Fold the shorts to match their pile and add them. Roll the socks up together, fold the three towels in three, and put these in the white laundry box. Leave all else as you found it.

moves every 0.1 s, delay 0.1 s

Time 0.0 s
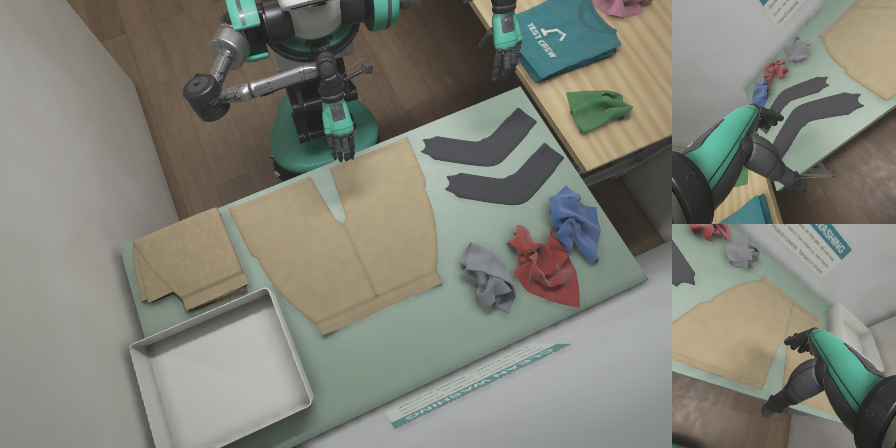C573 R501751391501600500528500404096t515488623i521606624m504606625r487607622l472604602e410721405 L606740448499600500473500596096t515512623i521394624m504394625r487393622l472396602e598749532

hold
B502503498
B506511492
R501500500 B513521484
B519532476
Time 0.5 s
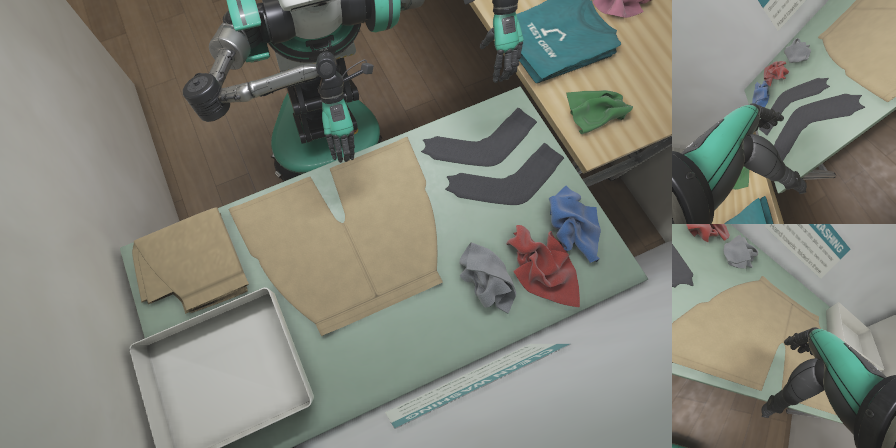C573 R501750391501600500527500404096t515488623i521606624m504606625r487607622l472604602e411721405 L606739446500600500474500596096t515512623i521394624m504394625r487393622l472396602e600749531

B525541470
B529549464
L501500500 B533554460
B536557457
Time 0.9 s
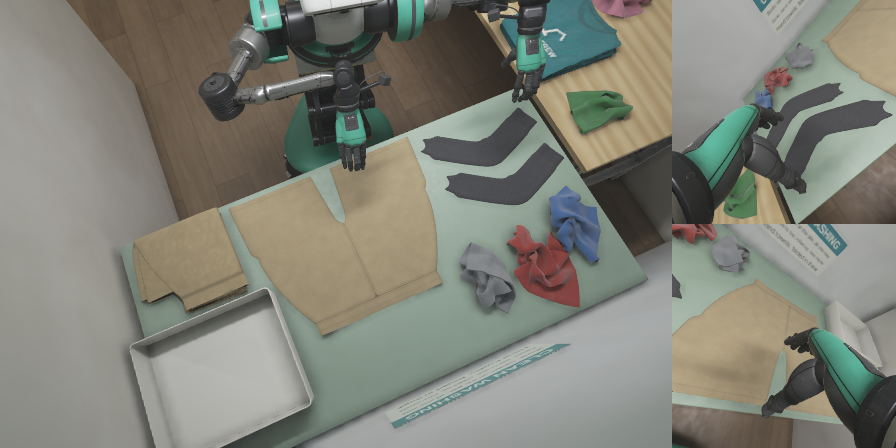C573 R511751382501600500518500402096t515488623i521606624m504606625r487607622l472604602e420721406 L621740427499600500483500599096t515512623i521394624m504394625r487393622l472396602e619749515

B537558457
B536557458
B533553460
B529547464
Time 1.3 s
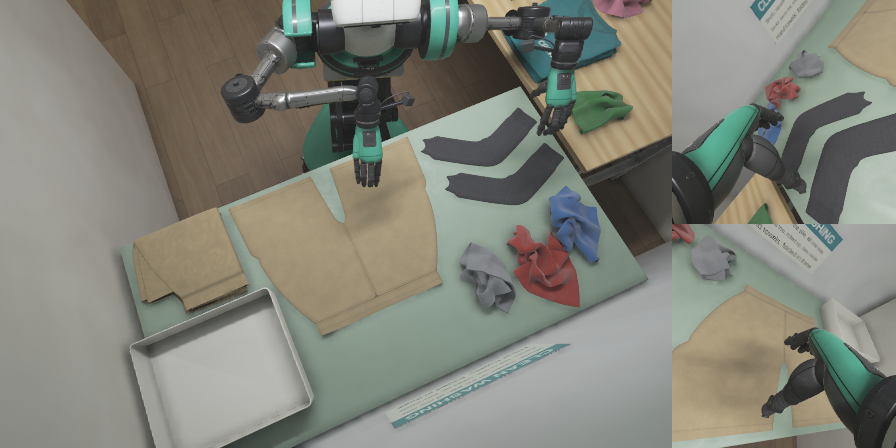C573 R522751370500600500506500400096t515488623i521606624m504606625r487607622l472604602e434721404 L636740401499600500495500600096t515512623i521394624m504394625r487393622l472396602e644749489

B524540470
B519532477
B513521484
B506510492
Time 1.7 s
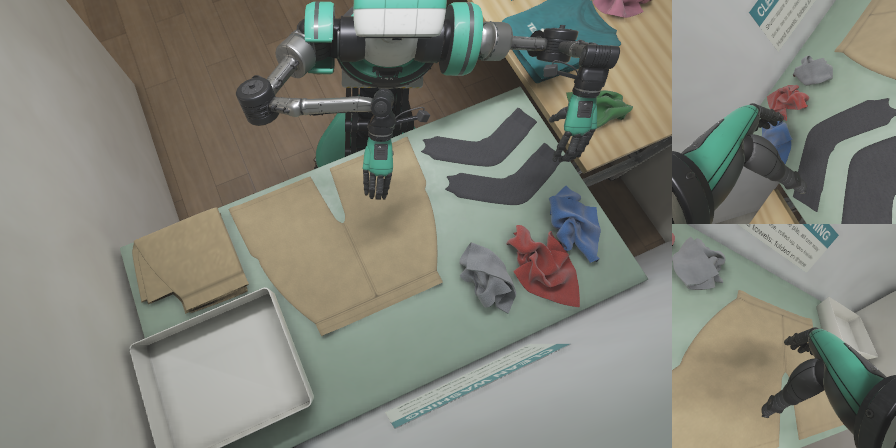C573 R528751361500600500498500400096t515488623i521606624m504606625r487607622l472604602e444721403 L644740383499600500503500600096t515512623i521394624m504394625r487393622l472396602e661749468

hold
hold
hold
hold
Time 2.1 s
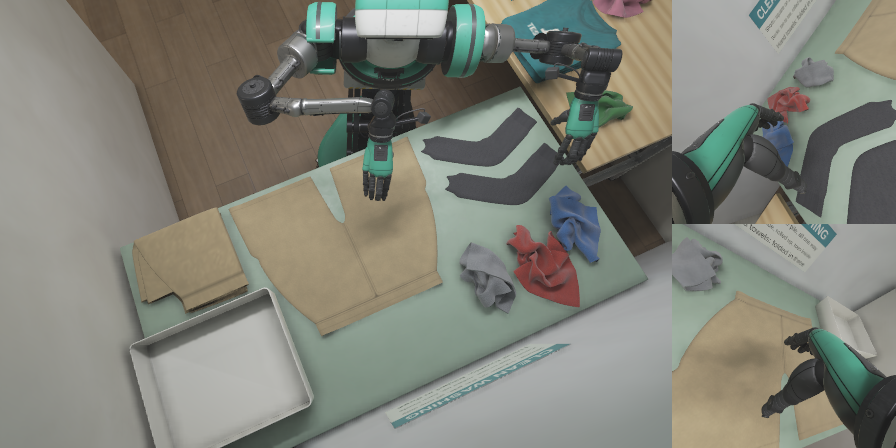C573 R527750361501600500497500400096t515488623i521606624m504606625r487607622l472604602e445721402 L644740382499600500504500600096t515512623i521394624m504394625r487393622l472396602e663749465

hold
hold
hold
hold
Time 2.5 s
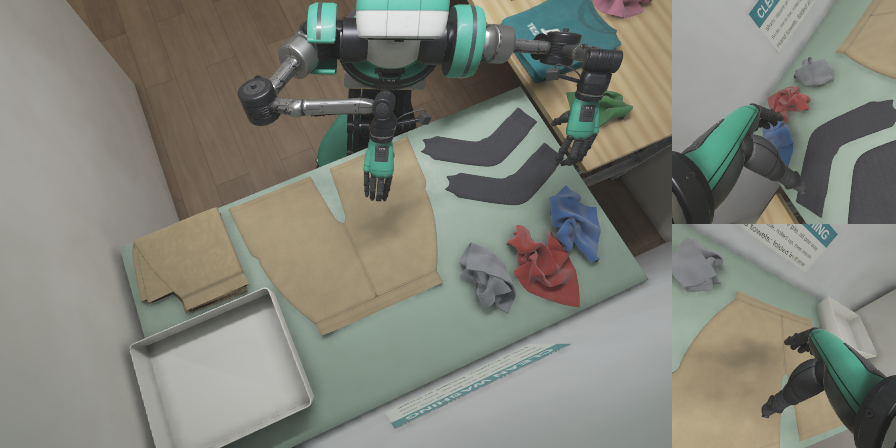C573 R527751360501600500497500400096t515488623i521606624m504606625r487607622l472604602e445721402 L644740382499600500504500600096t515512623i521394624m504394625r487393622l472396602e663749465

hold
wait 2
L501500500
L503502499500500501500
L505504497500500503500
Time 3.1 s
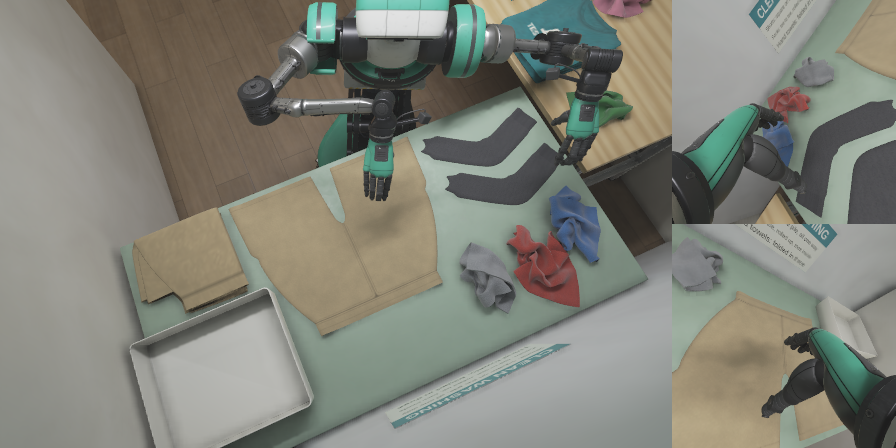C573 R527751361501600500497500400096t515488623i521606624m504606625r487607622l472604602e445721402 L644740382499600500504500600096t515512623i521394624m504394625r487393622l472396602e663749465

L507506495500500504500e499508498
L509508493500500505500e498511494
L511510491500500506500e497513492
L511513489500501507500e497513494
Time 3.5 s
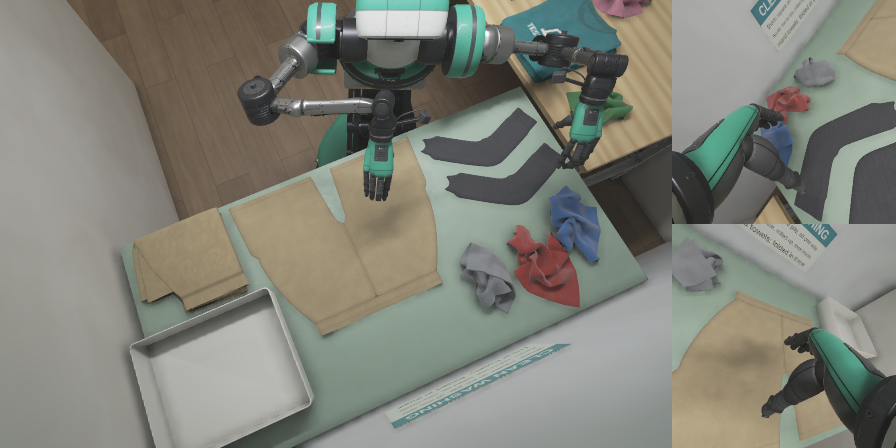C573 R527751361501600500497500400096t515488623i521606624m504606625r487607622l472604602e445721402 L646742380495600500504500600096t515512623i521394624m504394625r487393622l472396602e662752464

L511517487500502508500e497513493
L510520484500502509500e496516490
L508521481500502509500e494518486
L505524478500503508500e493519483
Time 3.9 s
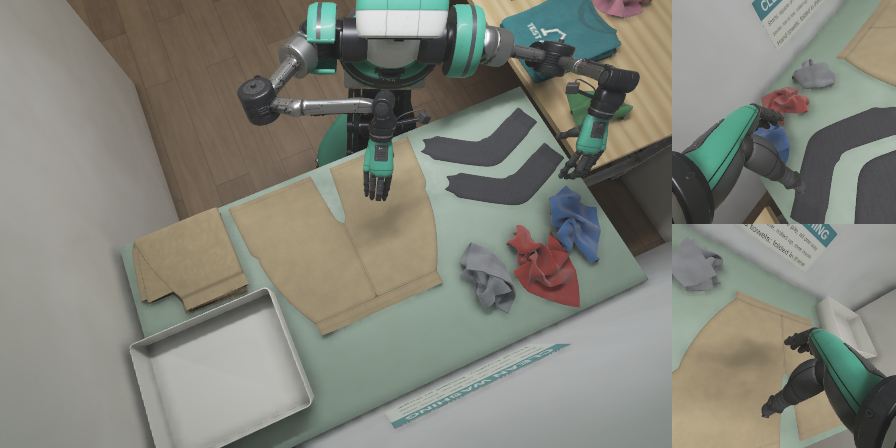C573 R527751361501600500497500400096t515488623i521606624m504606625r487607622l472604602e445721402 L651749374483598501506500600096t515512623i521394624m504394625r487393622l472396602e661757461

L500528474499505508500e492520481
L494532469498507508500e490521477
L487532464498508506500e487520473
L480531460497509504500e485518469
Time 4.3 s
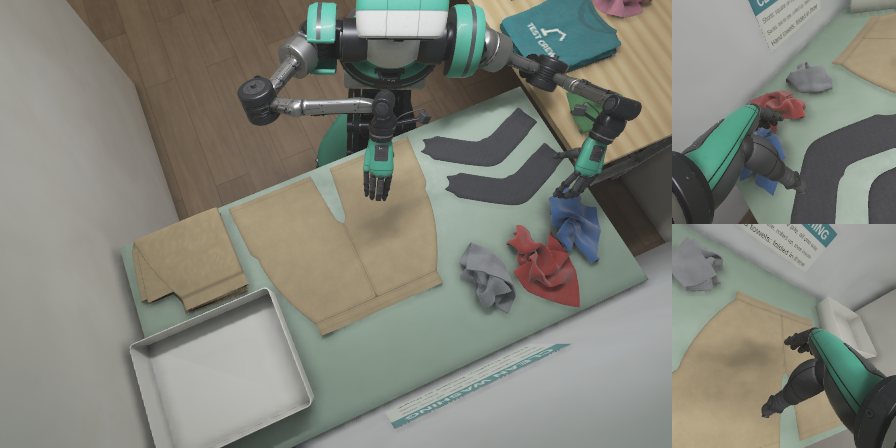C573 R527751361501600500497500400096t515488623i521606624m504606625r487607622l472604602e445721402 L651761364471596502513502599096t515512623i521394624m504394625r487393622l472396602e658765453

L472529458496511503500e484516466
L465526456496512502500e483512464
L458521455496513500500e481507462
L453516456495514497500e480502461
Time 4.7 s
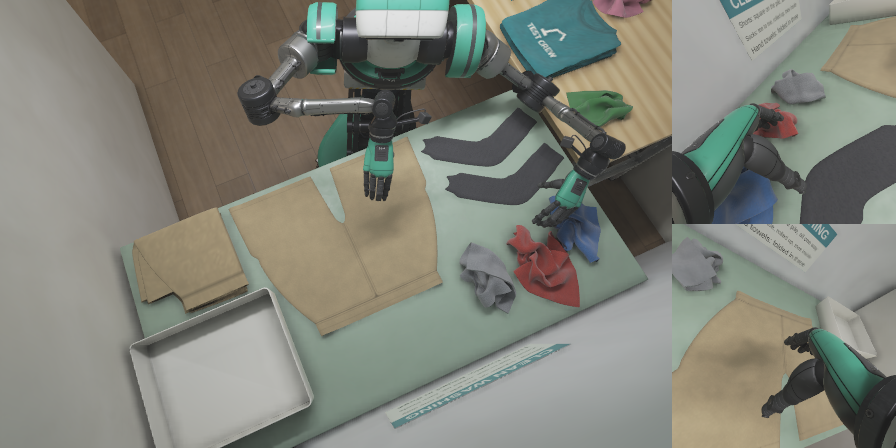C573 R527751361501600500497500400096t515488623i521606624m504606625r487607622l472604602e445721402 L640773346467594504528506596096t515512623i521394624m504394625r487393622l472396602e652771439

L450512457494515495500e479498461
L449507460494514493500e479493462
L449502462493514491500e479489464
L449498465492514489500e479486466
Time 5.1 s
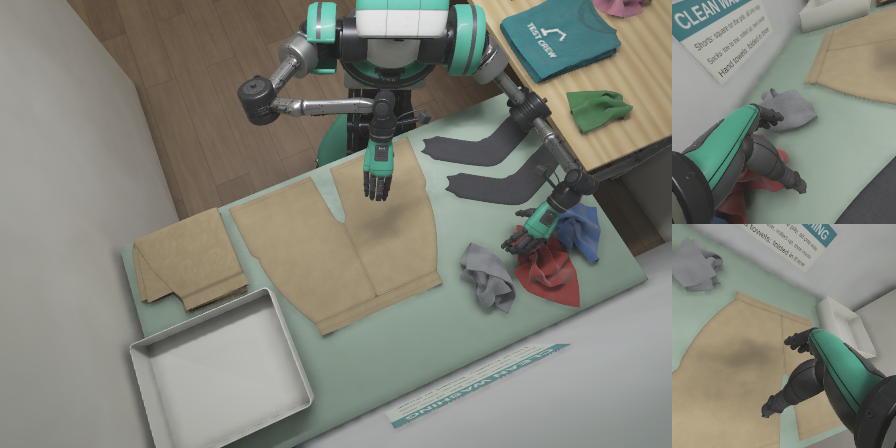C573 R527751361501600500497500400096t515488623i521606624m504606625r487607622l472604602e445721402 L620778329474596504548509587096t515512623i521394624m504394625r487393622l472396602e643770422

L449495467490515487500e478484467
L446491468488515486500e477484470
L444488471486516484500e476484472
L445486474484516484500e476484475
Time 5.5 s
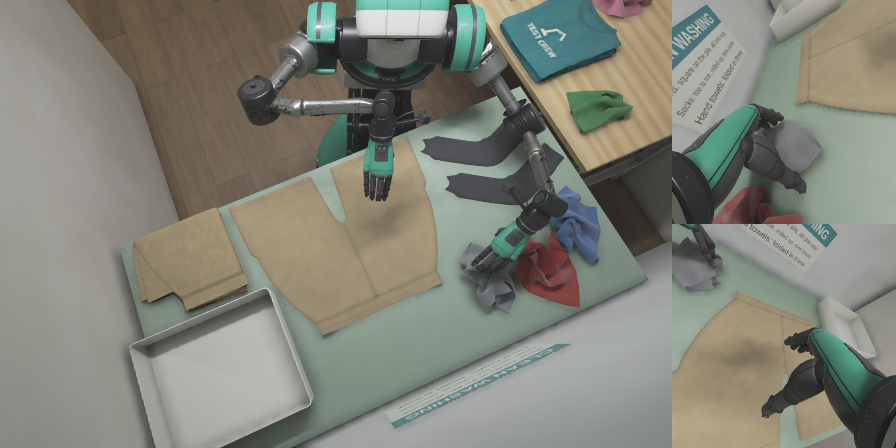C573 R527751361501600500497500400096t515488623i521606624m504606625r487607622l472604602e445721402 L600777314492600496567508574096t515512623i521394624m504394625r487393622l472396602e634763408

L448484478484515484500e477484480
L453483482485513486500e479485483
L460484487486512488500e482487487
L469487490489509490500e486490490
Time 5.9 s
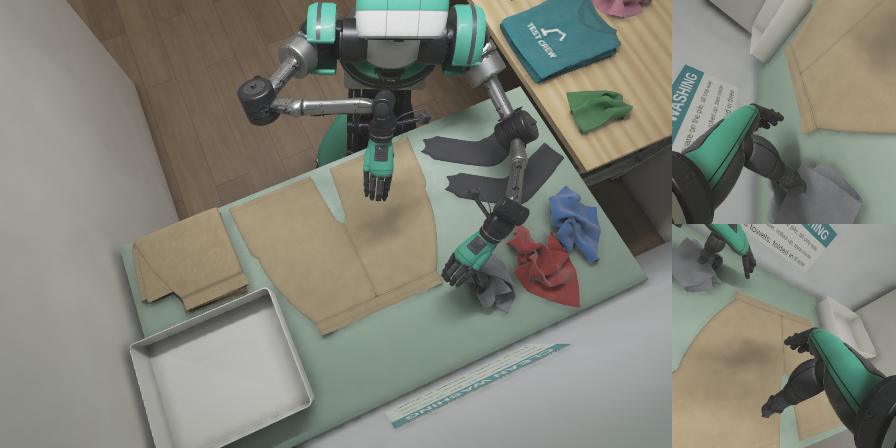C573 R527751361501600500497500400096t515488623i521606624m504606625r487607622l472604602e445721402 L580771303512596476582504556096t515512623i521394624m504394625r487393622l472396602e624756399

L477489493491507492500e489492493
L485494496494504495500e493495495
L493495498497502498500
hold
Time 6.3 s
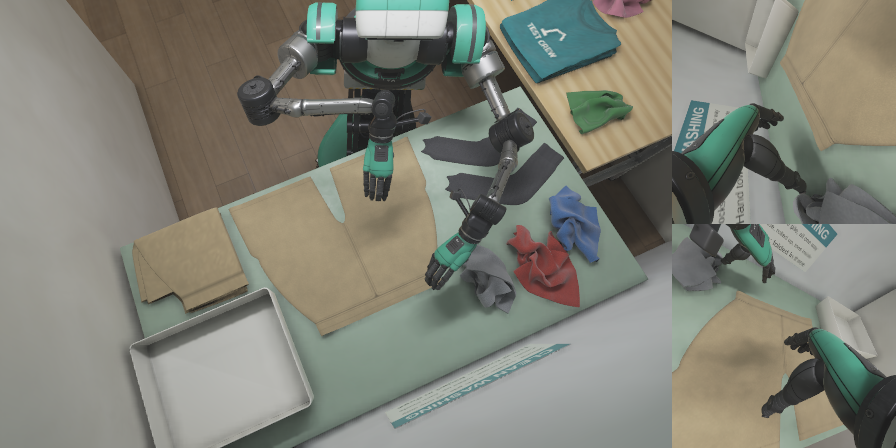C573 R527751361501600500497500400096t515488623i521606624m504606625r487607622l472604602e445721402 L570767300520591463588500547096t515512623i521394624m504394625r487393622l472396602e619752395

hold
hold
R508503513500506500500t500505501i500495501m500494500r500495500l500496502 L500500500t500495501i500505501m500506500r500506500l500504502
R515506526500513500500t500511501i500489501m500489500r500489500l500492504e518487494 Lt500489501i500511501m500511500r500511500l500508504
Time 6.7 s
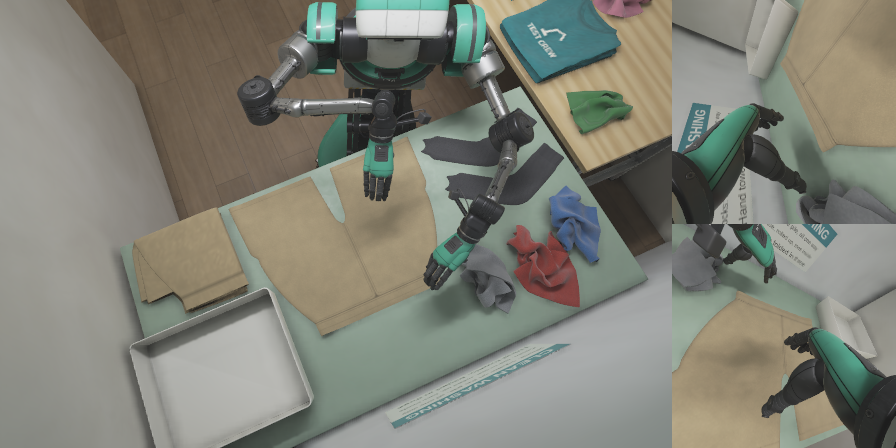C573 R527751361501600500496500400096t515488623i521605624m504606625r487606622l472604602e445721402 L569766299520590462588500547096t515512623i521395624m504394625r487393622l472396602e619752395

R520508533500516500500t500511501i500488501m500488500r500488500e524476495 L500501501t500489501i500512501m500512500r500512500
R519508532500516501500t500512500i500488500m500488500r500488500l500495502e527469498 L500502501t500488500i500512500m500512500r500512500l500505502e501502501
R518510530500516501500t500512500i500489500m500488500r500488500l501494503e529468500 L499504500t500488500i500511500m500512500r500512500l501506503
R516509528500516500500t500505500i500501500m500497500r500494500l501493503e531468503 L499502499t500495500i500499500m500503500r500506500l501507503
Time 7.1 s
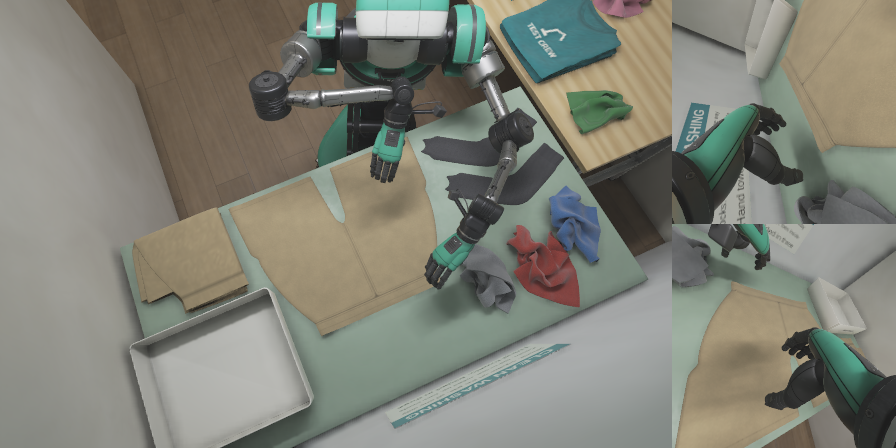C573 R535754374500600500475500403072t515503624i521589626m504591625r488591622l472596606e454713401 L569767299520590462588500547072t515497624i521411626m504409625r488409622l472404606e619753395

R516510527500516500500t500510500i500496500m500497500r500494500l500490502e531469505 L499504500t500490500i500504500m500503500r500506500l500510502
R515512525501516500500t500502500i500498500m500498500r500498500l500495501e533472507 L499506500t500498500i500502500m500502500r500502500l500505501
R514511523500516500500t500503500m500495500r500497500l500496500e533476507 L499504500t500497500m500505500r500503500l500504500
R513512522500516500500i500496500m500496500r500498500e533481507 L499506500i500504500m500504500r500502500
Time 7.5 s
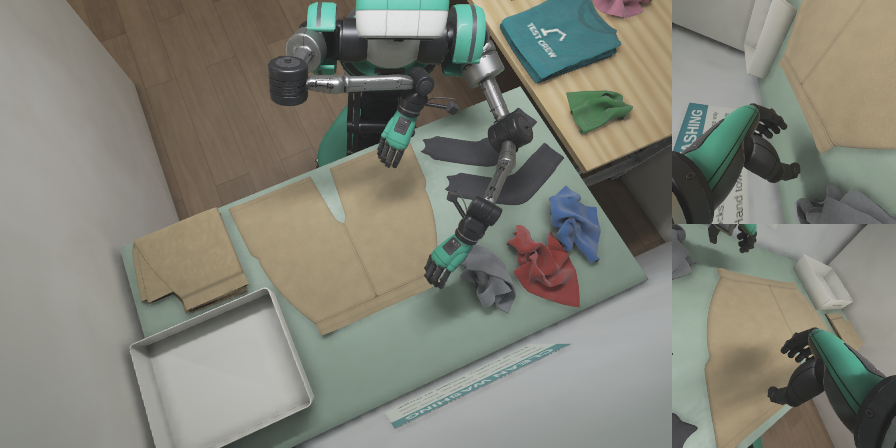C573 R542759385500600500453500412059t515511624i521585626m504586625r488584622l472586609e467700403 L569769299520590462588500547059t515489624i521415626m504415625r488416622l472414609e619753395

R512511520500516500500t501513499i500494500e532482508 L499505500t500487499i500506500
R511513519501516500500t500501500i500499500e531485509 L499507500t500499500i500501500
R510513516501515500500i500500499m500499500e528493505 L499507500i500500499
R509514515500515500500i500501500e525502500 L499509500i500499500
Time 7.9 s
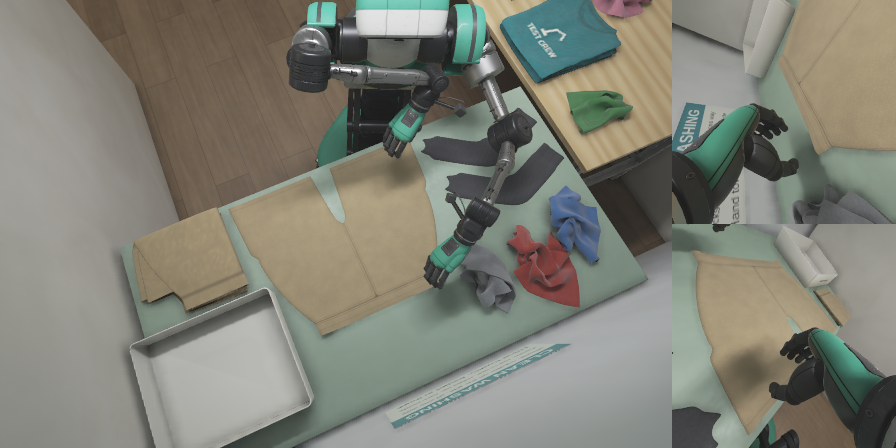C573 R546765393500600500434500425051t515516624i521582626m504582625r488583622l473584609e480693406 L568771299520590462588500547051t515484624i521418626m504418625r488418622l473415609e619754396

R507514512500516500500e521512493 L499507500
R506515511500515500500e517520488 L499508500
R506515509500509500500e513523487 L498508500
R505516509e510519490 L498510500
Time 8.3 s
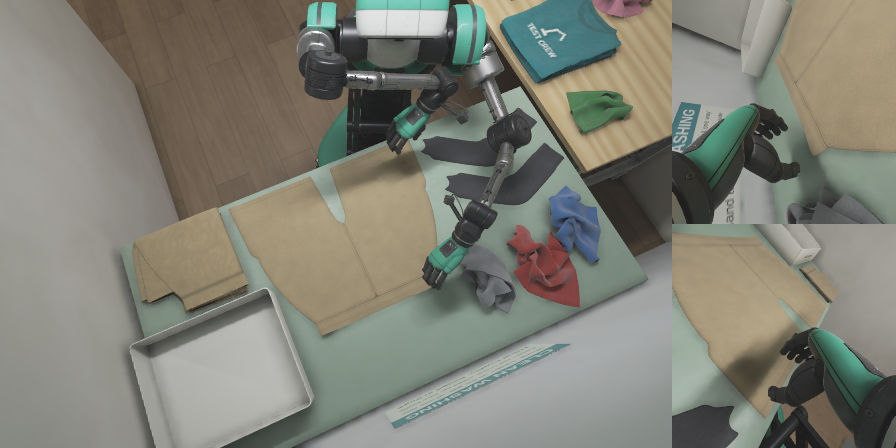C573 R549771398500600500420500440055t515512624i521582626m504582625r488583622l473584609e489697404 L568775299520590462588500547055t515488624i521418626m504418625r488418622l473415609e619756396

R504517508e507518491 L498511500
R504518508e506519491 L499511499
R504520507e507519492 L499514500
R503520506e507521492 L499514499
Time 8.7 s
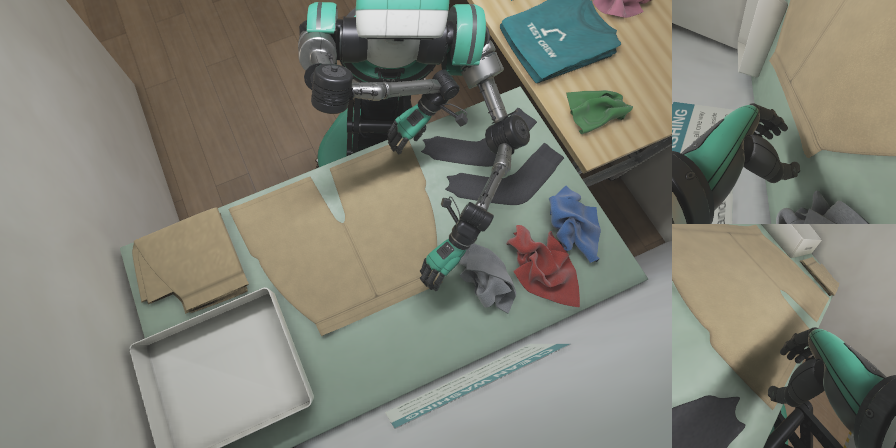C573 R551778401500600500419500441055t515512624i521582626m504582625r488583622l473584609e492705400 L567780299520590462588500547055t515488624i521418626m504418625r488418622l473415609e619758397

R502520504e505524490 L498515500
R501519503e503527491 L498514500
R500513501e500517494 L499510500
R500504501500500500500e500507498
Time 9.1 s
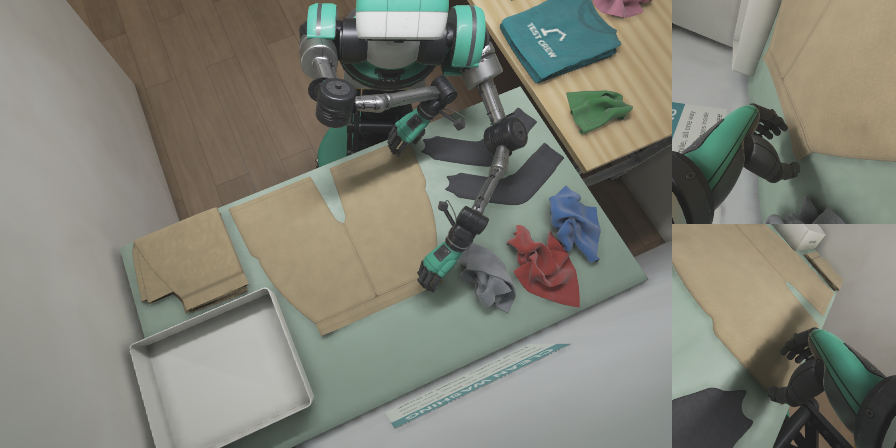C573 R552786403500600500419500441055t515512624i521582626m504582625r488583622l473584609e495715396 L567786298520590462588500547055t515488624i521418626m504418625r488418622l473415609e619761397

Re501501500
hold
hold
R501503500500500501500e503506499 L500503500499500501500
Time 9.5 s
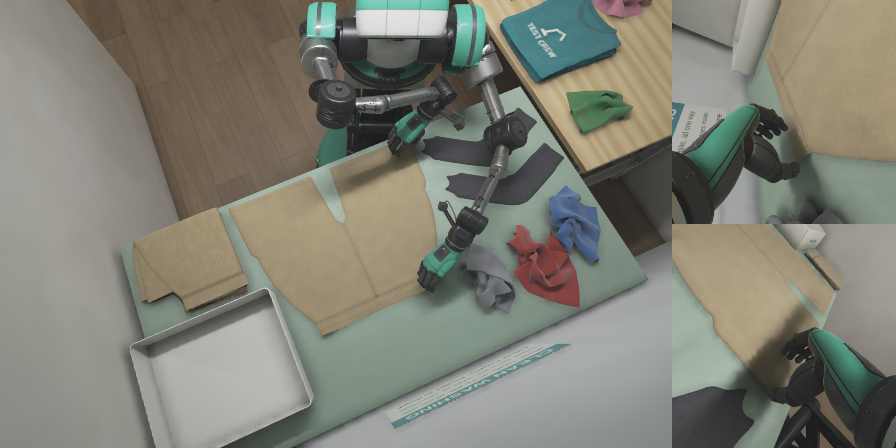C573 R552787403500600500419500441055t515512624i521582626m504582625r488583622l473584609e495716396 L567786298520590462588500547055t515488624i521418626m504418625r488418622l473415609e619761397

R502507501499500502500e506512498 L501507501498500503500
R502509502498500502500e507513498 L502510501498500504500
R502508502498500502500e507511499 L502509501498500504500
R501506502498500502500e507508500 L501507500498500504500
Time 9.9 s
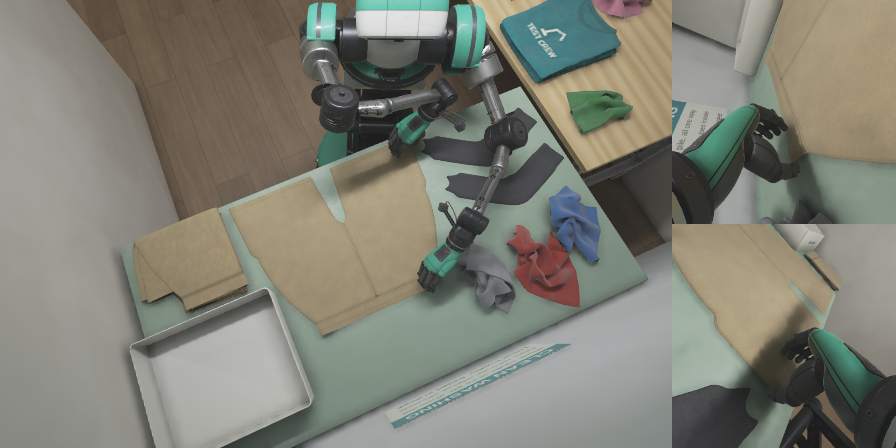C573 R553790403498600498419497441055t515512624i521582626m504582625r488583622l473584609e497720395 L567789298516590460588505547055t515488624i521418626m504418625r488418622l473415609e620763399

R501505502498500502500e505505500 L500505500498500504500
R500505501e505507500 L500506501
R500504500500500501500e500509498 L500504501499501501500
R500503500e499509498 L500503500
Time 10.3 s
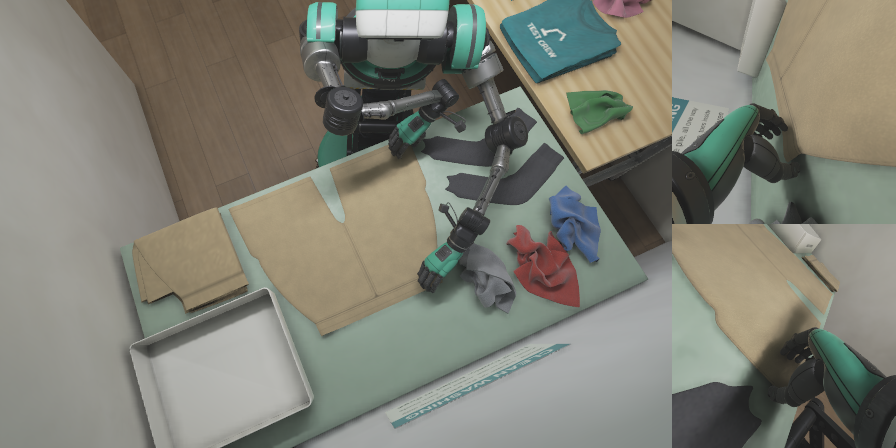C573 R553792404495600496419494441055t515512624i521582626m504582625r488583622l473584609e499723395 L567792298513590458588509546055t515488624i521418626m504418625r488418622l473415609e621765401

Re500506499 L500502500
R500502500
hold
Rt500499500
hold
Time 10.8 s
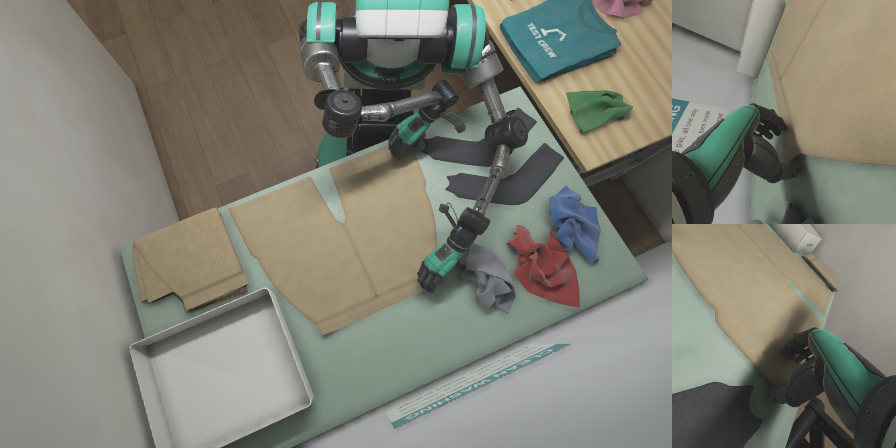C573 R553792404495600497419494441055t515512624i521582626m504582625r488583622l473584609e498725395 L567792299512589457588510546055t514488624i521418626m504418625r488418622l473415609e622766401

Rt500502500i500498500m500497500r500497500l500498500 Lt501498500i500502500m500503500r500503500l500502500
Rt500504500m500499500l500497500 Lt501495500m500501500r500505500l500506500
R499502499t501513499i500494499m500497499r500494500l500494500 L499501499t501487498i500506499m500503499r500505500
R498501499t502524496i500489499m500494499 L498501498t502476496i500512499m500506499r500504500l500504500
R497501498t502527494i500487498m500492498r500496500l500496500 L497501498t503474495i500514498m500508499r500504500l500503500
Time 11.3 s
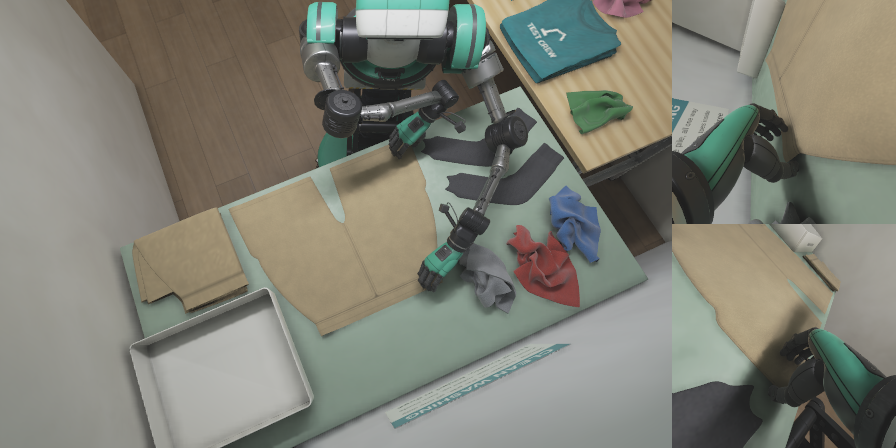C573 R553792404496600497419495441050t515514624i521579625m504580625r488579622l473581609e498725395 L567792299512590457588510546048t514483624i521421625m504420625r488422622l473421609e621766401

R497501499t503530490i500483496m500488498r500494500l500494500 L498500499t503474492i500516497m500511498r500506500l500505500
R498500499t501520493i500486497m500489498r500492500l500493500 L498500500t502480492i500515496m500511498r500508500l500508500
Rt500509498r500492500l500492500 Lt500491497i500509498m500509499r500508500l500508500
R498499499t499498503i500497501m500495501r500492500l500492500 L498500499t499502502i500504499r500507500l500507500
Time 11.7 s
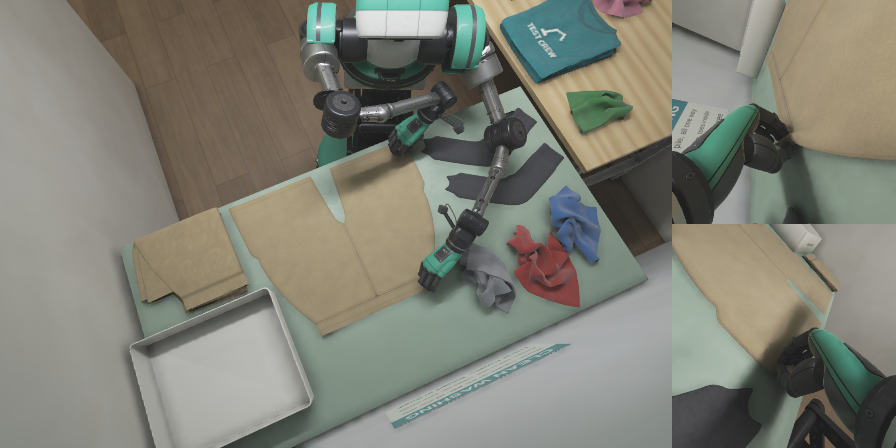C573 R552793403495600497419494441000t518549616i521560622m504567623r488571622l473573609e498725395 L566792298512590457588510546003t518453616i521437623m504432623r488429622l472427609e621766401

R498499499t499493504i500500501r500494500l500493500 Lt499506504i500503500m500502501r500505500l500505500
R498500499t499493504r500495500l500495500 L498500499r500504500l500505500
R498500499t499493504i500501501r500495500l500496500 Lr500503500
R498500499t499497502i500500501m500499501l500497500 L498500499t500498500i499503500m500502500r500503500l500503500
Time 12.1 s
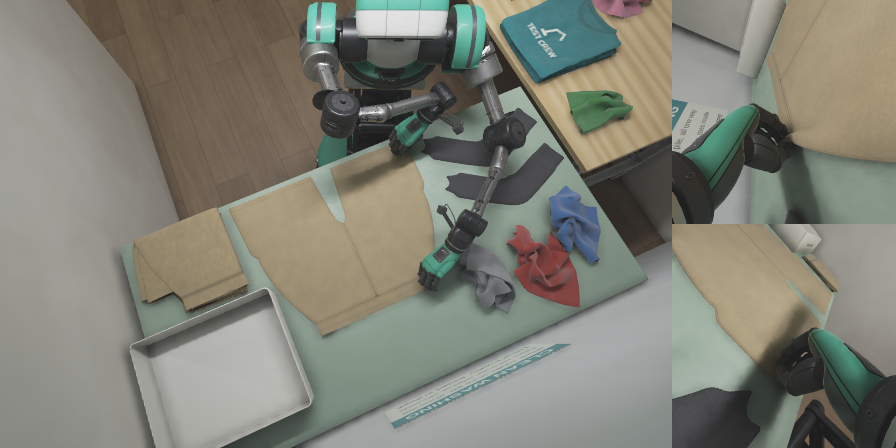C573 R551793403495600497419494441000t517545619i521559623m504562624r488563622l472565609e497725394 L565792298512590457588510546003t517456619i521439623m504436624r488436622l472434609e620765400

Rt500503499i500497500m500498500r500497500l500497500 Lt501488496i499508498m500505499
R498500499t501508497i500495498m500496499r500498500 L498500499t502484493i499510497m500506498r500502500
Rt502515493i499491497m500494498r500498500l500498500 L498500499t502481491i500512496m500507498r500502500l500502500
R498500499t502516493i499491497m500494499 Lt503481490i500514495r500503500l500503500
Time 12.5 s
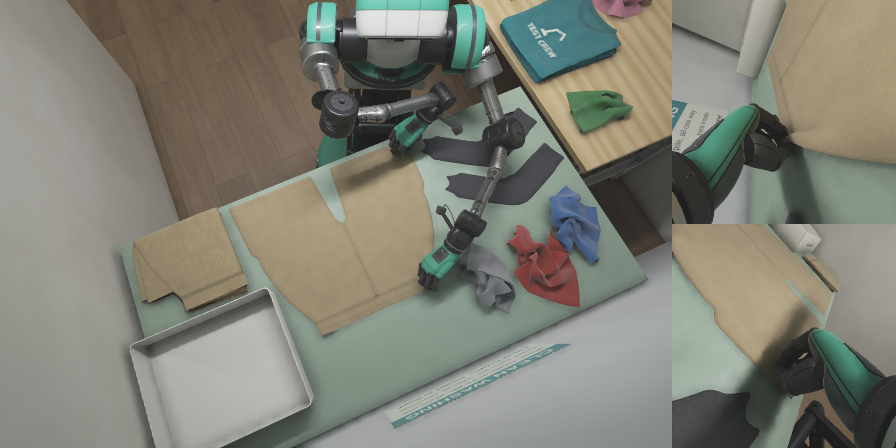C573 R551793402495600497419494441000t516544620i521557623m504560624r488559622l472561609e496725394 L565792297512590457588510546000t516455620i520441623m504440623r488439622l472438609e619765400

Rt502517491i499489496m500495498r500499500l500498500 L498500499t503481490m500506498
R498500499t502514494m500497499r500498500l500498500 L498500499t502480490i499515495m501506499r500502500l500502500
R498500499t500487506i501503502m500502503r500497500l500497500 L498500499t502480490i499516495r500502500l500502500
R498500499t500490506i501500502m500500503r500494500l500494500 L498500499i499517494m501506498r500502500
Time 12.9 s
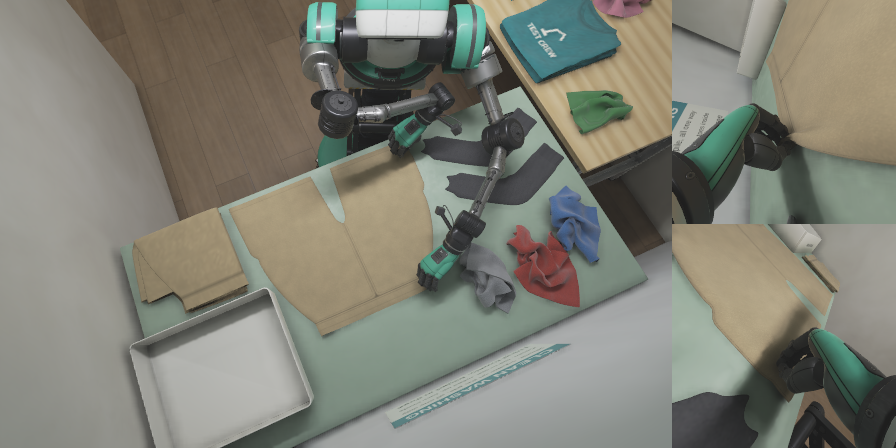C573 R550793402495600497419494441000t515550618i520557624m504555622r488557622l472558609e496725394 L564792297512590457588510546000t517454620i521440624m504443623r488442622l472441609e619765399

Rt500494505i500499501m500498502r500494500 Lt502478488i499518493m500507497r500503500l500502500
Rt500500502i500496501m500496501r500494500l501494500 Ll500502500
Rt500502501i500495500m500495500r500495500l501495500 Lm500507497
R500501500t500503501i500494500m500494500
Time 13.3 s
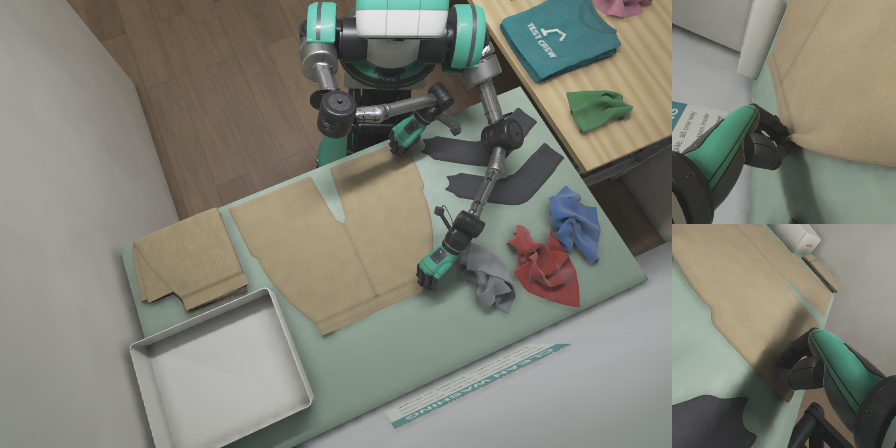C573 R549792402495600496419494441000t515544624i521556626m504553626r488550622l472552610e495724394 L563792297512590457588510546000t517454620i522441625m504444624r488445622l472443609e618765399

Rt500504500i500493499m500494500
Ri500492498 Lt502477488l501501500
R500502500t501516494i499487496m501493497 Li498518493r500501500
Rt503530487i497481492m501491495 Lm501507497
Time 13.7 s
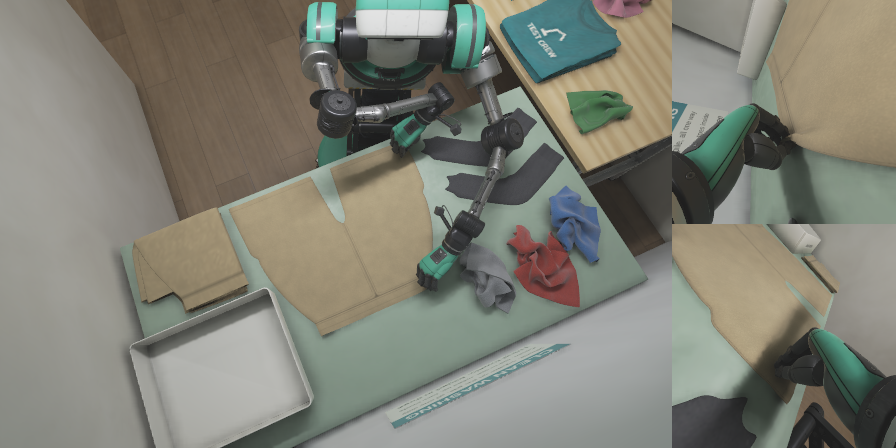C573 R549792401495600496419494441000t515543626i522553626m504549627r488547622l473549609e495724394 L563792297512590457588510546000t517454621i522441625m504444624r488446622l472444609e618765399

Rt505539480i496477489m501489493 Li499519493
hold
Ll500501500
Lt502476487i498519492r500501500
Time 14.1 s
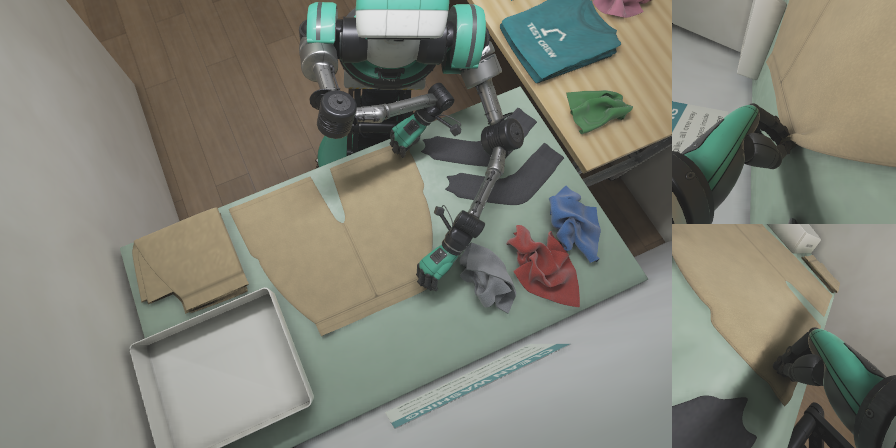C573 R549792401495600497419494441000t514549624i523551626m505547625r488547622l473549609e495724394 L563792297512590457588510546000t517454621i522441625m505444624r488447622l473445609e618765399

R500499500 L500500500
R499496500 L499497500m500508497
R499494500 L499493499i499520492
R499493500 L499491499
R499492500 L499491500
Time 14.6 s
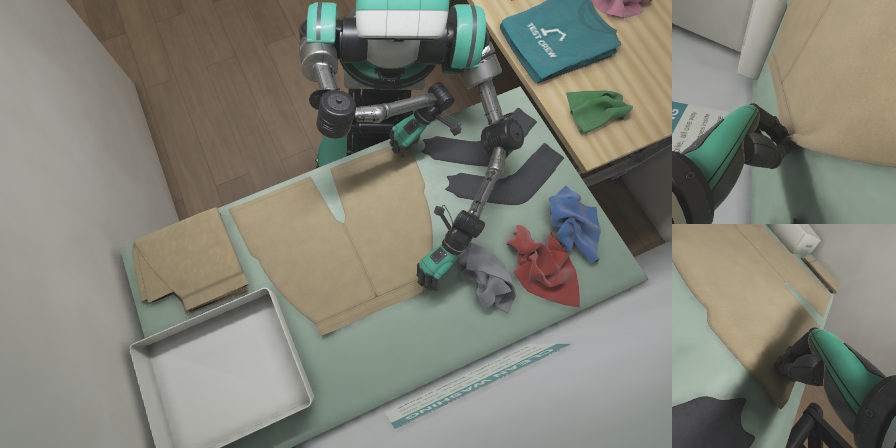C573 R549791401495600497419494441000t514549624i523551626m505547625r488547622l473549609e494724394 L563791297512590457588510546000t516454621i520441625m504444624r488448622l473446609e618765399

R499492500 L499492500
R499492500e499490502 L499492499l500501500
R499492499t501494501i498499500m499503500r500504500l500504500 L499492499
R499494499 L499493500
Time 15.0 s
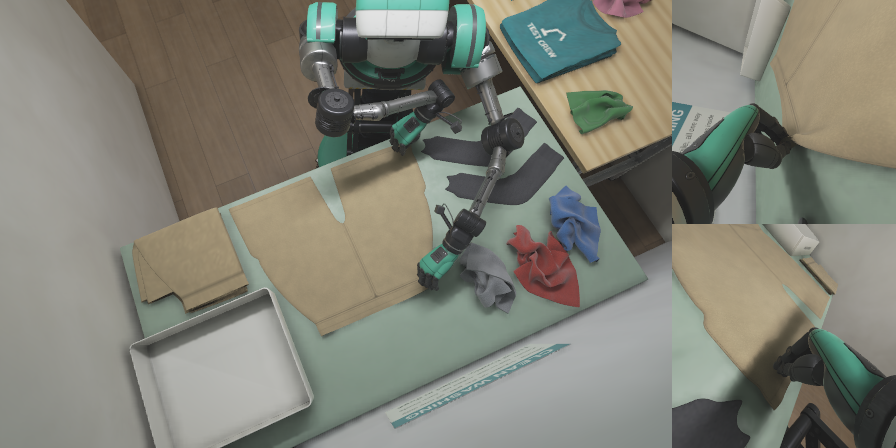C573 R549788401495600497419494441000t514549624i523551626m505547625r488547622l473549609e494722394 L563788296512590457588510546000t516454621i518441625m504445624r488448622l473446609e618763398

R499497500
Rt500497499i499499499
Rt500500499
hold
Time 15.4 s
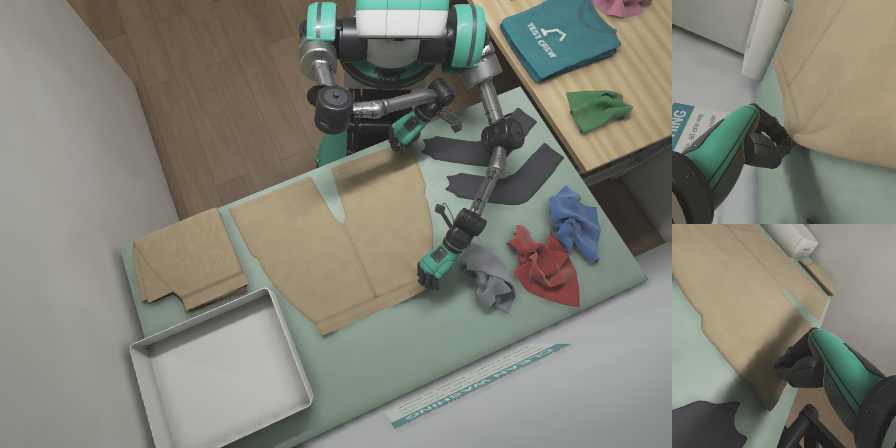C573 R548786401495600497419494441000t514543625i521551626m504550625r488551622l473552609e493720395 L563786296512590457588510546000t516454621i518441625m504445624r488448622l473447609e618763398

Rt501503499i501500500
Ri501501500
hold
Rt501502499
hold
hold
Rt501503499m500499499
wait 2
Rt501504499
hold
Rt501502499i501504501m500501500r500502500l499502500
R500500501t501490501i501515503m499511502r499512501l497511502
R500500502500500499500t501475501i501528502m500522502r499523501l498521502
